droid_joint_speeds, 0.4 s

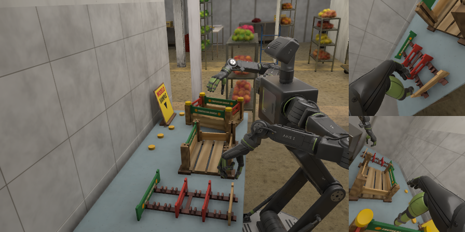R joints 90 124 -74 127 142 -57 -48, 278 -364 277, 30 28 -91, 67 62 41, 96, tips 15 -12 123, 21 106 124, 4 106 125, -13 107 122, -28 104 102. L joints 112 93 -109 138 59 -66 24, 380 351 159, 12 30 -95, -93 36 -1, 26, tips 15 -26 124, 24 -67 125, 6 -68 126, -10 -40 66, -21 -39 60. Torso joints 430. Base. Camera 618 1231 804, -3 -92 -39, -100 7 -7

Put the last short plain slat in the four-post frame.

[0.00, 0.00, 0.00, 0.00, 0.00, 0.00, 0.00, 0.00, 0.000, 0.000, 0.000, 0.000, 0.000, 0.000, 0.000, 0.000, 0.000, 0.000, 0.000, 0.000, 0.000, 0.000, 0.000, -0.37, 0.02, -0.28, -0.09, -0.60, 0.38, 0.31, 0.73, 0.000, 0.000, 0.000, 0.000, 0.000, 0.000, 0.000, 0.000, 0.000, 0.000, 0.000, 0.000, 0.000, 0.000, 0.000, 0.000, 0.000, 0.000, 0.000]
